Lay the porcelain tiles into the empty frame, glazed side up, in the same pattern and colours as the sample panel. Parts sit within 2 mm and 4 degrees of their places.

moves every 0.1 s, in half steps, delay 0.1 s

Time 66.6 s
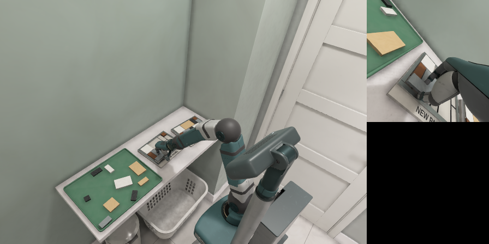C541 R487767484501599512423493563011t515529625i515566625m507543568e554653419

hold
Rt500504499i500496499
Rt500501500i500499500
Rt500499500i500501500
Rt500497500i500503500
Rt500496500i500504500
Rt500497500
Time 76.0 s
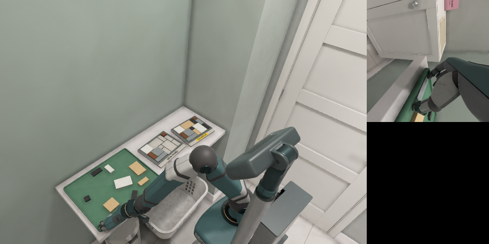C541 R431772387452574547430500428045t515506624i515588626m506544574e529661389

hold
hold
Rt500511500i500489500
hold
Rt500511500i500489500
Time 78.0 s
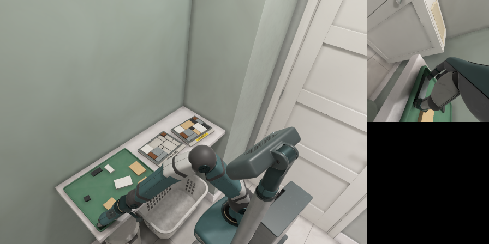C541 R430772388476590537416500445035t514512625i516581625m506544568e528661390

R494500508479526488500t503505499i500496500
R492500509479526491500
R492500509481526492500
R494500508480528493500
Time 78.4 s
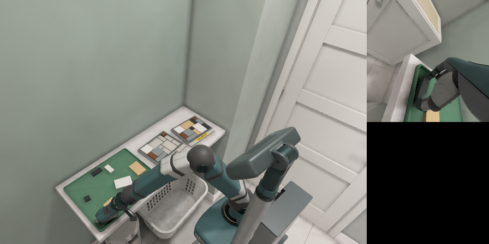C541 R429772389489596526407500462035t515512624i515581625m506544568e527662391

R494500508480528493500
R495502509480528493500
R495502509480528496500
R495502509480530499500
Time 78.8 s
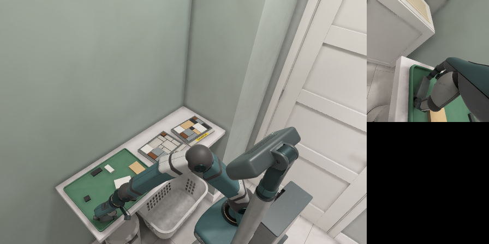C541 R429772390498599513402500482035t516512624i515581625m506544568e526663392

R497502510480530499500t500504500
R497502510480528499500
R496500507490516499500
R499496502506492499500
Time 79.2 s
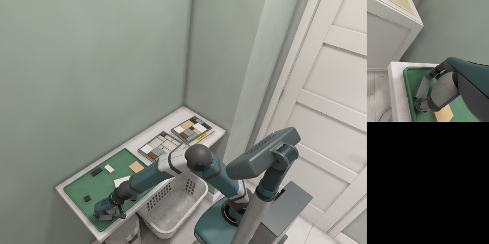C541 R428772391500600499400500502035t516512624i515581625m506544568e525664393

R501494498518474500500
R501490496522468502500
R501490496523468504500
R501490496522470505500
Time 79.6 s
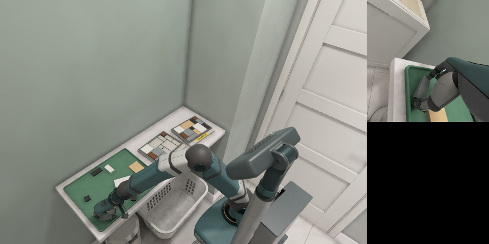C541 R428771391498599512401500485035t516512624i515581625m506544568e526663393

R510482513517480504500
R522468542509498502500
R538460570502512501500
R546468588499518502500
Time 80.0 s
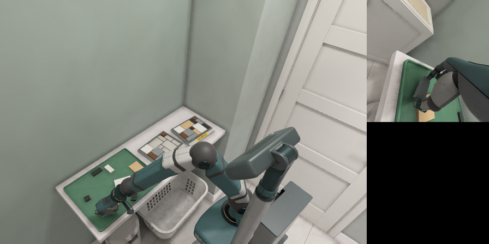C541 R431766397494598521403500476035t516512624i515581625m506544568e529661394

R549476598499522502500
R549484603499522502500t499504500i500495500
R551486605500524503500
R552488606500524503500
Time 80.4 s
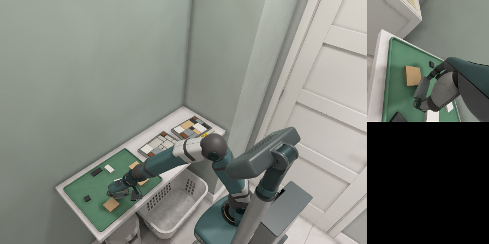C541 R441761416496598521400498491035t515512624i515581625m506544568e538655399

R552490606500524503500
R552494606500524503500
R552494606502524501500
R552496606502526501500
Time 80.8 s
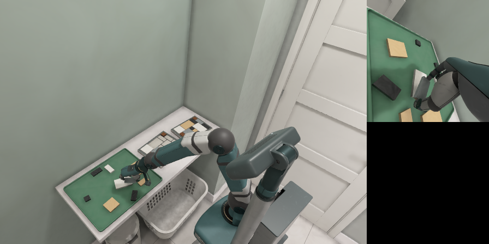C541 R451759437497598521400495509035t515512624i515580625m506544568e545652404

R552496606500526503500
R552496606500526503500
R555498606502524501500
R555500606502524501500
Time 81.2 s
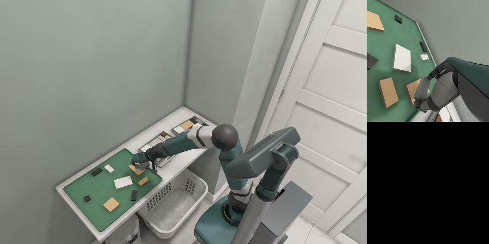C541 R462758458499598521404493527035t515512624i515580625m506544568e549652409

R555500606502526501500
R554500607502526501500
R552502606502524501500
R554502604503524503500
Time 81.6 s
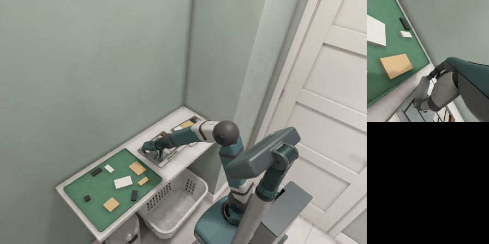C541 R473759480502598521410492544035t515512624i515580625m506544568e551652415

R555504606503524503500
R555504606503522503500
R554508604502522501500
R555510603502522501500
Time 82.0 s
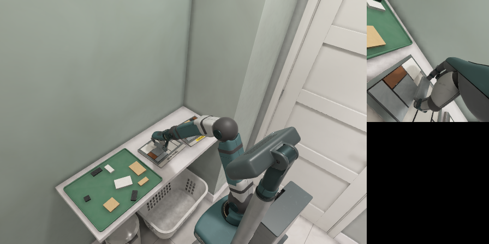C541 R484760501504597522419490558035t515512624i515580625m506544568e552655423

R553512599503520503500
R548516589503518503500
R539518572502514501500
R526520547502508501500
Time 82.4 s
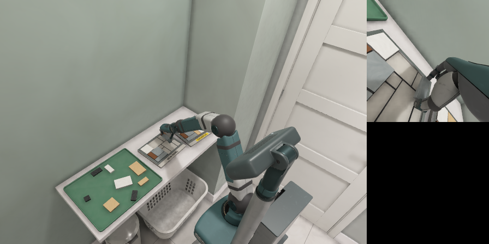C541 R493763520505597522428488569035t515512624i515580625m506544568e552659432

R514514527503504500500
R507508511
hold
hold
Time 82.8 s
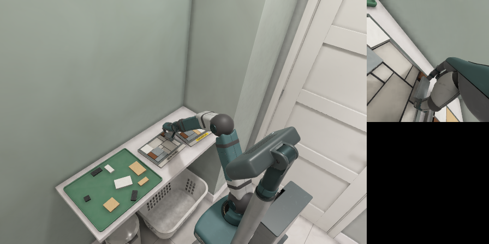C541 R496765525506597523430488571035t515512624i515580625m506544568e552662437

hold
R502506501
R502512501
R502514501
R500510500
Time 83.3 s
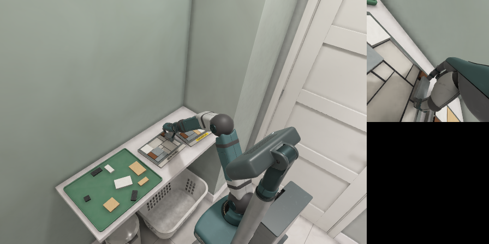C541 R496766525506597523430488571035t515512624i515580625m506544568e552663437

R500506500
hold
hold
Rt500504500i501497500
R500498500498498499500t500501500i500499500
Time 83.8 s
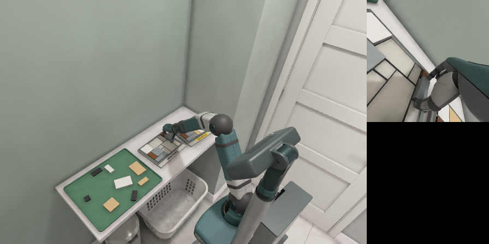C541 R496768525506597523430488571035t515512624i515580625m506544568e551663438

Rt500499500i500501500
R500494500498500499500t500497500i500503500
R497478495498500499500t500495500i500505500
R490462484498498499500t500483500i500517500m500500503
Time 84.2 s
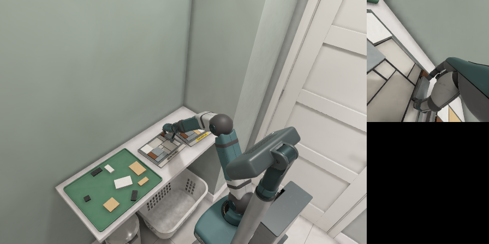C541 R496767525507597522430489570038t515510624i515582625m506544568e551663438

R471460457497492500500t501482500i500522499m500500505
R451466428494488501500t500483499m500500505
R440478413493486499500m500500504
R436486408493484499500t500496499
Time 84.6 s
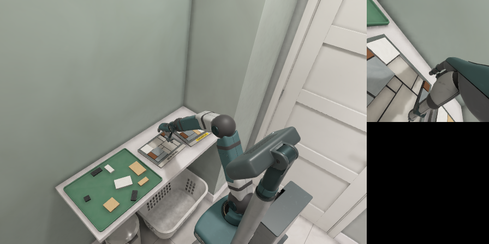C541 R489759515506598520426491566069t515490624i515604624m506544572e552659431

R435494407493484499500i500501500
R434496404493484499500
R433502405493484499500
R433504405493482499500
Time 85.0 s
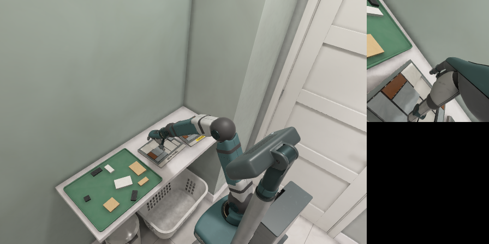C541 R476758495504599516418494557072t515488623i515606624m506544574e550656423

R433508405493482499500
R435514407493484499500
R436522408493484499500
R440528413494484498500
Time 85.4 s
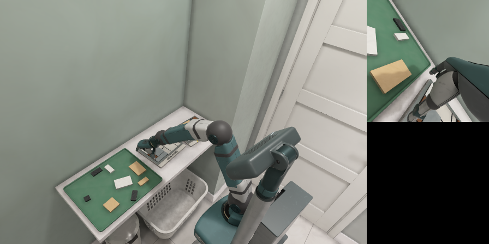C541 R463761476504599512412498547072t515488623i515606624m506544574e546656418

R454534433496488499500
R471538457496492499500
R485524477
hold
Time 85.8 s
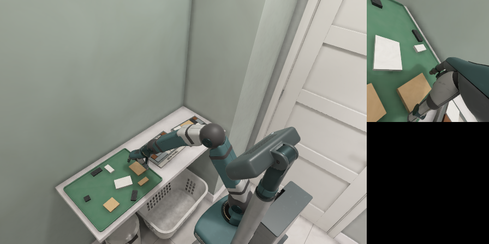C541 R455768464504599509408500540072t515488623i515606624m506544574e539658417

hold
R500500500
R500502500
R500510500
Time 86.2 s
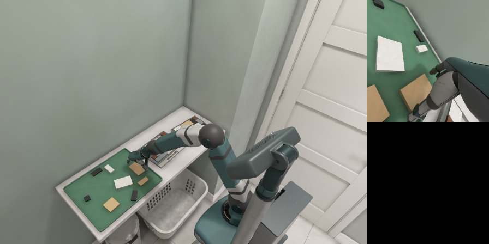C541 R454768464504600509408500540072t515488623i515606624m506544574e539659417

R500516500
R500520500
R500518500
hold
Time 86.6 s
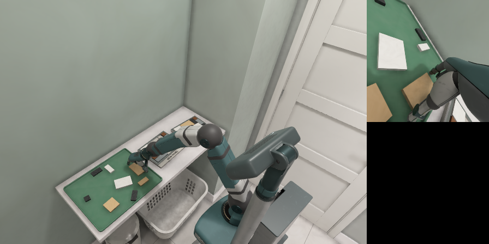C541 R454771464504600509408500540072t515488623i515606624m506544574e537660417

R500502500
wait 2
Rt500511501i500489501
hold
Rt500507501i500492501
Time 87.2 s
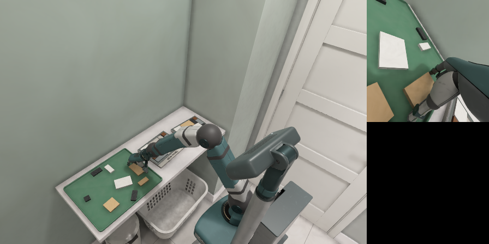C541 R454772464504600509408500540069t515490624i515603625m506544574e537660418

Ri500497501
Rt500506502i500493502m500500498
Rm500500497
Rt500509501i500492501
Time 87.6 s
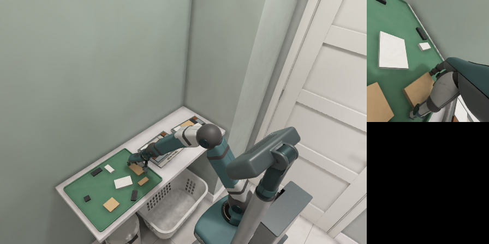C541 R454772464504600509408500540062t515494624i515598625m506544574e537660418

Rm500500497
Rm500500497
Rm500500497
R499500502496506502500
R493500505489516507500m500500497
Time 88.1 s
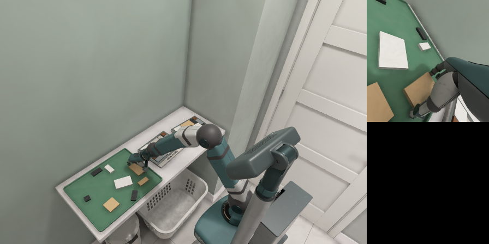C541 R454772464504600509408500540061t515495624i515598625m506544569e537660418

R491498505485524508500
R489498504482526509500
R489500504483528512500
R491502505484528513500
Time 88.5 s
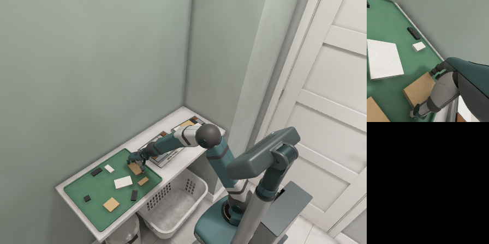C541 R453772464500600501414500551061t515495624i515598625m506544566e536661419

R491500505484526513500
R492500504484526513500
R492500504486526514500
R492500504486526517500
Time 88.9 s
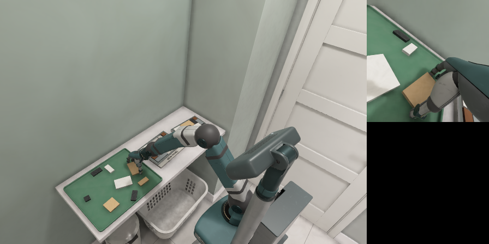C541 R450772465489599488427500569061t514495624i515598625m506544566e535662419

R492500504486526517500
R492502504486526517500
R493502502486524520500
R493502502488524521500t502507502m500501499
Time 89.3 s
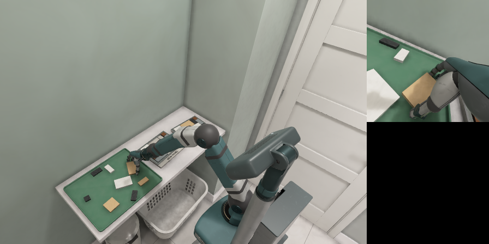C541 R447772465475595481442500581061t514495624i515598625m506544566e535662420

R496502502492518516500
hold
R500500500499502502500
hold
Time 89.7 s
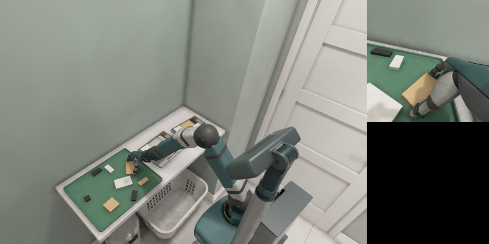C541 R446772465462590479452500588061t516495625i515597625m506545565e534663420

hold
Rt500504501i500496501
Rt500501500i501500500
Rt500498500i500502500
Rt500496500i500504500
Rt500495499i500506499m500499502
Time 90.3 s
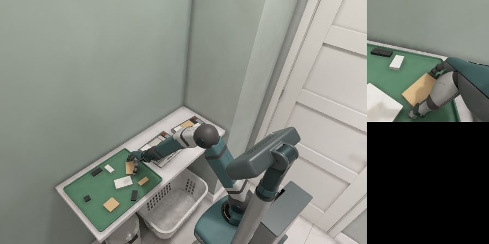C541 R446772465462590479452500588064t516493624i515599625m506545565e534663420

Rt500497499i500504499m500499505
Rt499500500i500501500m500500506
Rm500500506
Rm500500504
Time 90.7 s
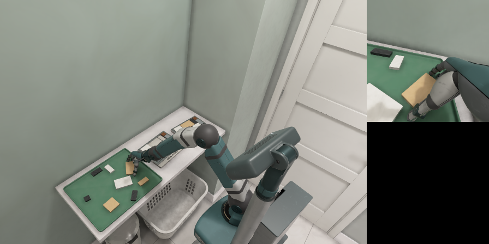C541 R446772465462590479452500588069t515490624i515604624m506544570e534663420

Rm500500503
R500494500m500500502
R500480500
R500476500
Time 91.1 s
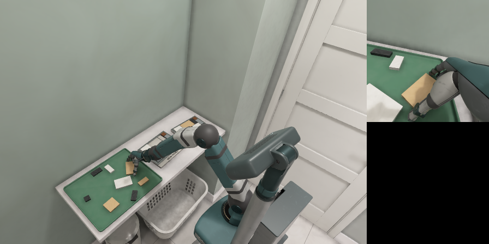C541 R446771465462590479452500588068t515491624i515603625m506544574e534663420

hold
hold
hold
R498496499505490491500t500513501i500488501
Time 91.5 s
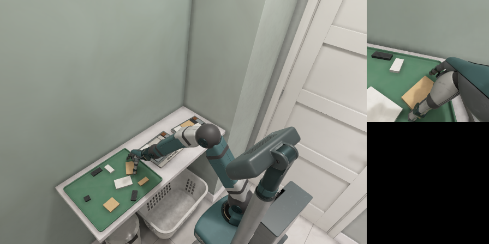C541 R446769465462590479452500588068t515491624i515603625m506544574e536661419

R497494500511478483500
R496494499515472479500t500511500i500488500
R496496499515470479500t500498500i500501500
R496496499515470482500t500504500i500495500m500500498
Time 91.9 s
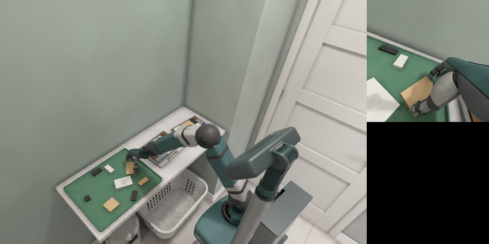C541 R446768465476595482439500580049t515503625i515590626m506544574e536661419

R497498497515470482500t500500499i500499500m500499500
R497498497516470484500t500506500i500494500m500500499
R495498496517470486500t500504500i500496500m500500497
R495498496519468487500t500501500i500499500m500500501
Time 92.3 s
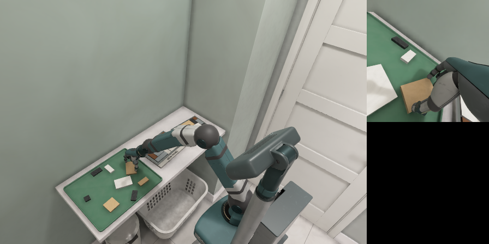C541 R446768465492599490424500565046t515505625i515588626m506543573e534662419

R498500496519468487500t500504500i500497500m500500499
R500500497517470488500t500499500i500502500m500500502
R498500496519470490500m500500501
R498500496520468491500
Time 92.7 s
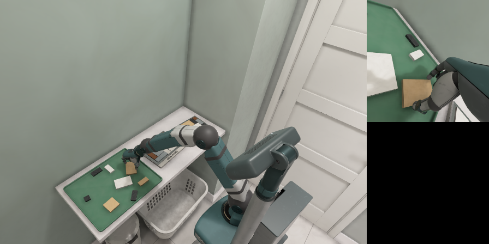C541 R445768465502600503411500546042t515507625i515586626m506543573e534662419

R499500494520468491500
R499500494521470494500
R501500496522470495500
R501500496522470495500
